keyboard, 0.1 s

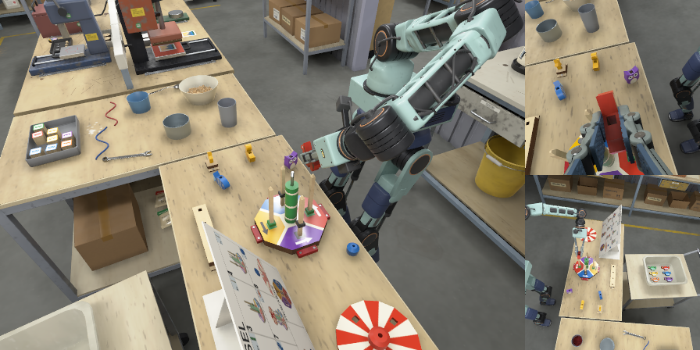R 102 509 607, -29 70 65, 91 -1 41, 18. Base. Camera 743, -2 68 73, 100 3 0

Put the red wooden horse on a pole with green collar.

> d3 f7 s1 e1 x10
